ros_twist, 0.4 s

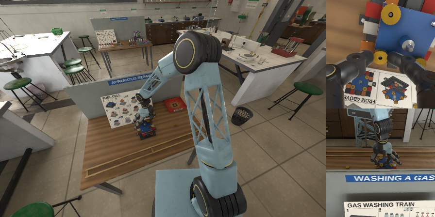R 595 312 892, 0 0 -100, -46 89 0, 20, tips 0 -23 176, 30 122 159, 0 20 177, -30 120 161. Camera 20 200 1644, 69 -2 -73, -3 -100 0

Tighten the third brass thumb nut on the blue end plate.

twist: {linear: {x: 0.000, y: 0.000, z: 0.000}, angular: {x: 0.00, y: 0.01, z: -1.85}}
gripper: {position: 0.003}
thumb: {thumb_x: 0.000, thumb_y: 0.018, thumb_z: -0.008}
index: {index_x: 0.000, index_y: -0.022, index_z: 0.017}
middle: {middle_x: 0.000, middle_y: -0.025, middle_z: -0.014}
ring: {ring_x: 0.000, ring_y: -0.029, ring_z: 0.020}
